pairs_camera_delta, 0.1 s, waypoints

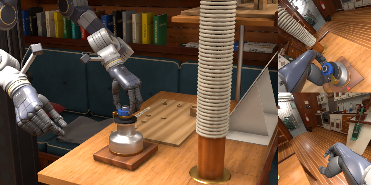R -189 87 942, 71 65 25, 6 30 -95, 20, tips 15 23 124, 15 71 125, 6 43 74, -10 41 66, -21 39 59. L -43 52 1242, 1 95 30, -79 -17 59, 38, tips 16 -19 124, 23 -72 125, 5 -72 125, -10 -41 57, -21 -40 52. Base. Camera 1440, -1 -96 -29

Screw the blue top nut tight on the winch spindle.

R: position x=+0 y=+0 z=+0 rotation rx=-0.2 ry=-0.5 rz=-0.2 grip=-1 thumb thumb_x=+0 thumb_y=+0 thumb_z=+0 index index_x=+0 index_y=+0 index_z=+0 middle middle_x=+0 middle_y=+0 middle_z=+1 ring ring_x=+0 ring_y=+0 ring_z=+0 little little_x=+0 little_y=+0 little_z=+0 | L: position x=-1 y=+0 z=+0 rotation rx=+0.5 ry=+44.6 rz=+13.8 grip=-14 thumb thumb_x=+0 thumb_y=-21 thumb_z=-4 index index_x=-1 index_y=+10 index_z=-2 middle middle_x=+0 middle_y=+9 middle_z=-3 ring ring_x=-1 ring_y=-2 ring_z=-1 little little_x=+0 little_y=-1 little_z=-1 | base forward=+0 left=+0 turn_left=+0.0
